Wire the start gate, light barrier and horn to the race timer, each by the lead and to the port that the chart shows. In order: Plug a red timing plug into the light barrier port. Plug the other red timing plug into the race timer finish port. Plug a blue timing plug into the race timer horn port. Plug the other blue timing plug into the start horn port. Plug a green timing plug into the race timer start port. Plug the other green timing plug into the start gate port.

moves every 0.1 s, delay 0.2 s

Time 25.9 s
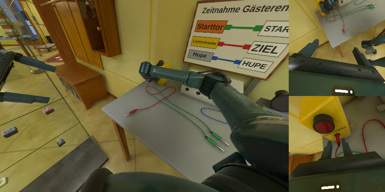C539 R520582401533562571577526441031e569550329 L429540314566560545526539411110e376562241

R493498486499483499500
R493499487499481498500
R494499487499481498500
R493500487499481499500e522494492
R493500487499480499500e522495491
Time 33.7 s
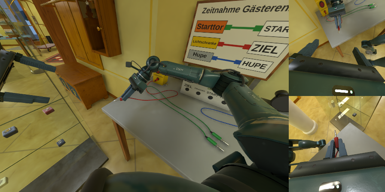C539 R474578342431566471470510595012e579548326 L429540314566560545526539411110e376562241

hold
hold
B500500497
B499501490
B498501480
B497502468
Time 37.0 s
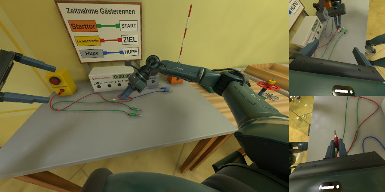C539 R473577342431566472471510595012e579548326 L429540314566560545526539411110e376562241

R487502505497513499500
R484502506496516499500
R482503507495518499500
R481502508495519499500
R481502508496519500500
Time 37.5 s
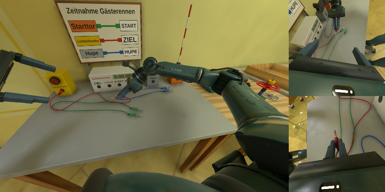C539 R467578345427566484492515599012e577547327 L429540314566560545526539411110e376562241

R482503507496519500500
R482503507495519500500
R482502508495519501500
R481502508496519501500
R481503508496520501500
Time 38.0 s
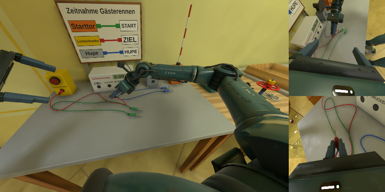C539 R457579349425566504525523594012e571543329 L429540314565560545526539411110e376562241

R482503508495520502500
R482502508495519502500
R482502508496519502500
R482503508496520503500
R482503508496520503500e475504502
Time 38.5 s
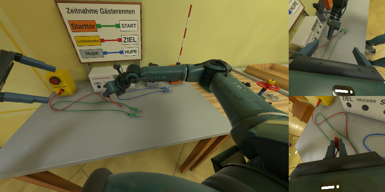C539 R447581353428565524554531578012e560540331 L429540314565560545526539411110e376562241

R482502508496519503500e475503501
R482502507497519503500
R483503507497519504500
R482502507497519504500
R483503509497519504500
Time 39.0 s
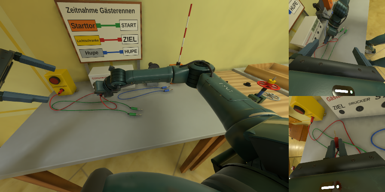C539 R438581357436563544575539553012e547543331 L429539314566560545526539411110e376561241

R484506512498518504500
R487510515499517505500
R491513518499514504500
R494513518499511503500
R497509513499507502500
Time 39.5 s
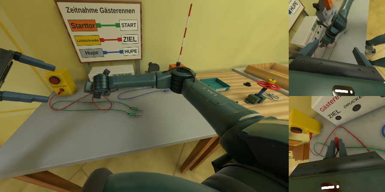C539 R430586364449561561585548522012e533548329 L429539314565560545526539411110e376561241

R499505507
R500502503500501501500
hold
hold
hold
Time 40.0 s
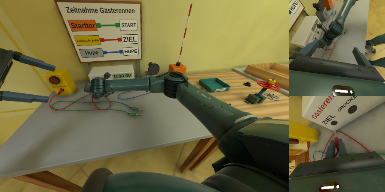C539 R429589368452560564585550516012e530551328 L429539314566560545526539411110e376561241

R500499502501501500500
R500499506501502500500
R499499511502503500500e495497498
R499499515503503501500e495498498
R498499515e494497499
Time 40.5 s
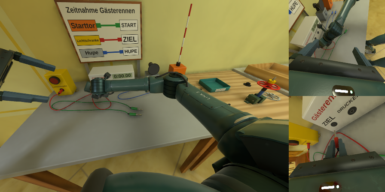C539 R429589371454559566585550515012e529551327 L429540314566560545526539411110e376562241

R499501514501502500500e494499499
R499499510e495499499
R499499506500500500500e498501499
hold
hold
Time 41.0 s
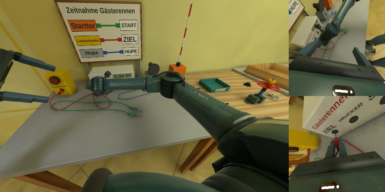C539 R428589377455558568586550514012e527550327 L429540314566560545526539411110e376562241

hold
hold
R499499507
R497499513
R497499517
R497499516
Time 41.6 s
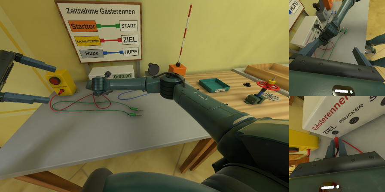C539 R428589379455558568586550514012e526551327 L429540314565560545526539411110e376562241

R497500519
R497500521
R497499519
hold
hold
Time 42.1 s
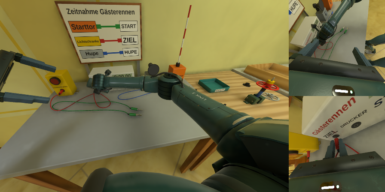C539 R427589382455559567586549514013e524551326 L429540314565560546526539411110e376562241

hold
R499499505
R500499502
R500499500
R501499498
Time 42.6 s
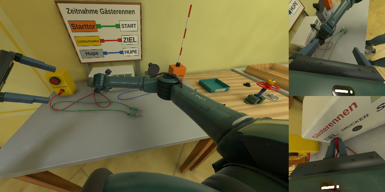C539 R427589383455558568586550514013e524551326 L429540314566560545526539411110e376562241

hold
hold
hold
R500499498500501500518
R500499499
hold
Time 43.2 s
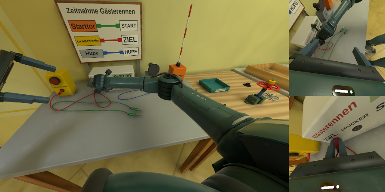C539 R427589383455558568585550514014e524551326 L429540314566560545526539411110e376562241

hold
hold
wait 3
R500499500
R501498498
R502493491
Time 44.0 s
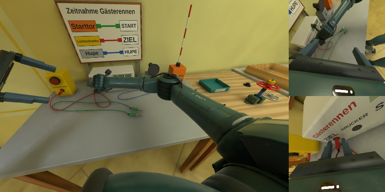C539 R427589383456558569586550513031e524551326 L429540314566560545526539411110e376562241

R505489485
R511484481501502499500
R519483481501505498500
R530487487501510496500e515488505
R541493496500514494500e515489505
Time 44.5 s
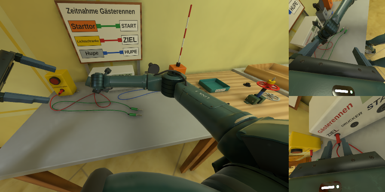C539 R432582375458557570586549511031e529548328 L429540314566560545526539411110e376562241

R548497502500516493500e516491505
R551500505500518492500e515494504
R552499506500519492500e515493503 Le499499500
R553499506499519492500e515494503
R553500506499519492500e515495503
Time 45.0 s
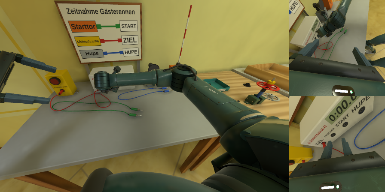C539 R456580375487560579591539486031e538544330 L429540314566560545526539411110e376562240

R553500507498519492500
R553502506497519492500
R553504506497519492500e514489501 Le500499500
R553507505497519493500e514482500
R553509506497519493500e514485500
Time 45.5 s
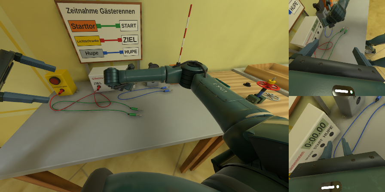C539 R483581378521563575586526455031e546540331 L429540314566560545526539411110e376561240

R553511506496519493500e515493500
R552511505495519494500e513493500
R552513505495519494500e512496500
R552511506495519494500e512493499 Le501502501
R551511505494518495500e510491499
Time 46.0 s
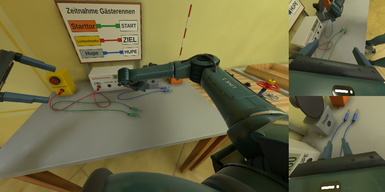C539 R514587381554563556565511425031e554536331 L429540314566560545526539411110e376562240

R548510504494517495500e511492498
R539508504496514496500e508497499
R528507503497510498500e507503500
R516504501498506499500
R507502500499503499500
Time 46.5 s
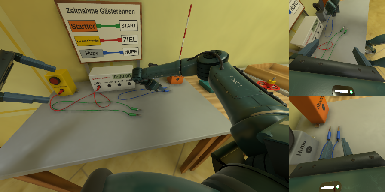C539 R533591382569563536546501411031e559533330 L429540314566560545526539411110e376562241

hold
hold
R500500500
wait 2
R501500501
R502501502
R505504505500499500500
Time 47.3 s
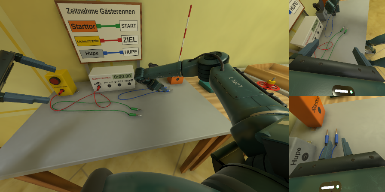C539 R535592382570562534543500410031e560534331 L429540314566560545526539411110e376562241

R508506507500498500500
R510509507
R509510505
R507510504
R505509503
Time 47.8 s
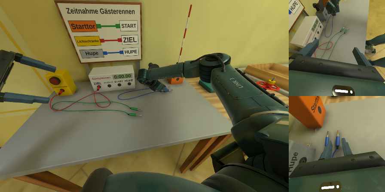C539 R539595385570562535545500411031e562535330 L429540314566560545526539411110e376562241

R504506502
R502503501
hold
hold
hold
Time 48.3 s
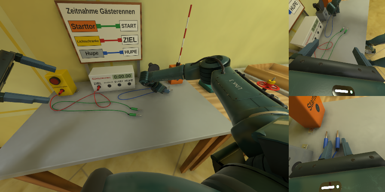C539 R541598386570562535545500411031e563537330 L429540314566560545526539411110e376562241

R500500500500500500469
hold
hold
hold
hold
hold
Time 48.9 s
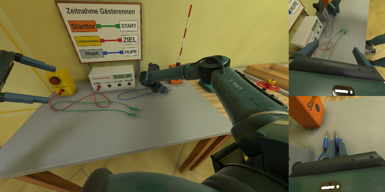C539 R541598386570562535545500411012e562537330 L429540314566560545526539411110e376562241

R500499500
hold
R499495500500499500500
R498489500
R493483498500496500500
R486481496499492500500
R478481494499488500500
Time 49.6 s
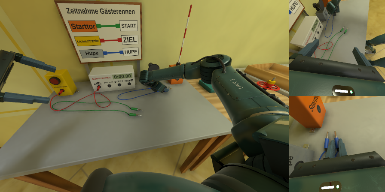C539 R540595386569562536546500411012e563534330 L429540314566560545526539411110e376562241

R472483493500484501500
R468486492500481501500
R466487492499481500500
R465487492499481500500
R465487492500480501500e495487498
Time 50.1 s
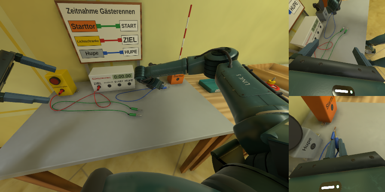C539 R525585383555563554571500429012e563529329 L429540314566560545526539411110e376562241

R466490491500480501500
R465493491499481500500
R465497491499481500500
R465501491499480501500
R466503491499480501500
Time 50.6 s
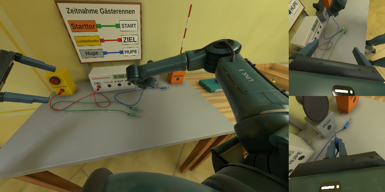C539 R508580379535564568589500455012e560524329 L429540314566560545526539411110e376562241

R465504491499480500500
R465505491499480500500
R466505492499481501500e493499500
R469506496500482501500
R473509502500482500500
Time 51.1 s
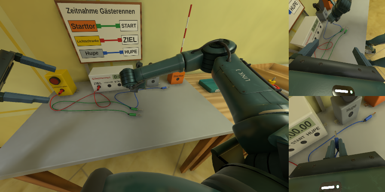C539 R490582374508565575599499490012e557524329 L429540314566560545526539411110e376562241

R480513509499485500500
R488514514499489501500
R494511514500493501500
R497507509500496500500
R499503504500498500500
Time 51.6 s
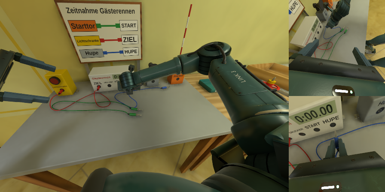C539 R479588378488566574599500516012e556528330 L429540314566560545526539411110e376561241

hold
hold
R500500500
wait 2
R499499502501500500500
R498499504502500500500
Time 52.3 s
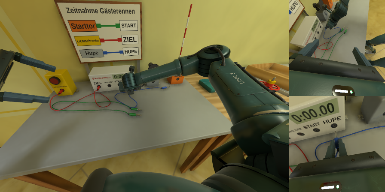C539 R478589379486566574598500518012e557528330 L429540314566560545526539411110e376561241

R498498508503500501500
R498498511504500501500
R498498512
R497499511
R498499507
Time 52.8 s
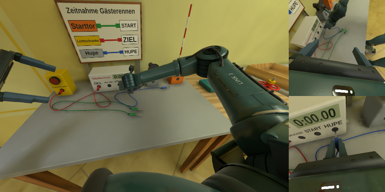C539 R477588384486562577598500518012e555529330 L429540314566560545526539411110e376561241

R498500504
Re497498500
hold
hold
hold
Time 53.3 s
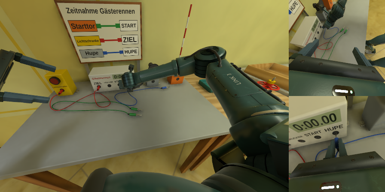C539 R477588386486562577598500518012e554529330 L429540314566560545526539411110e376562241

R498500507
R497500513
R497500517
R497499517
R496500520
R496500520
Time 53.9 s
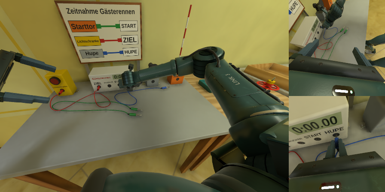C539 R476588389486564576598499518012e553530331 L429540315565560546526539412110e376562241

hold
hold
hold
R498499506
R499499502
R500499500
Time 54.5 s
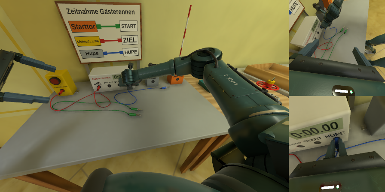C539 R476588392487564576598499518012e552531331 L429540314565560546526539412110e376562241

R500499498
hold
hold
R499500499501500500526
R499500500
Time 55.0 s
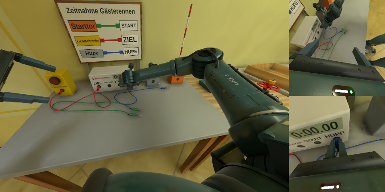C539 R476588391486563577598500518012e553531330 L429540314566560545526539411110e376562241

hold
hold
hold
hold
hold
